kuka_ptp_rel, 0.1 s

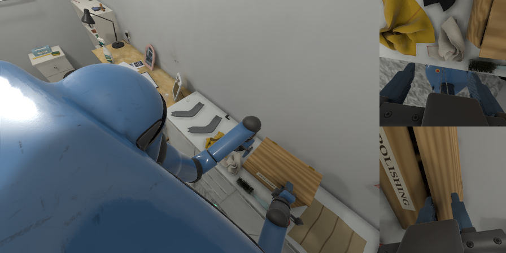R joints -14 -10 96 -25 -23 -63, 559 -131 164, 90 6 -43, 43 3 90, 31. L joints -7 14 99 0 -113 7, 509 162 211, 0 0 -100, 0 -100 0, 94. Torso joints 817. Base. Head 50 55. Camera 76 55 936, 37 44 -82, 77 -64 0

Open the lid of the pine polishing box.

R: PTP_REL {A1 -0.04, A2 0.33, A3 1.21, A4 1.21, A5 -1.43, A6 -1.33}
R: GRIP(30.3)
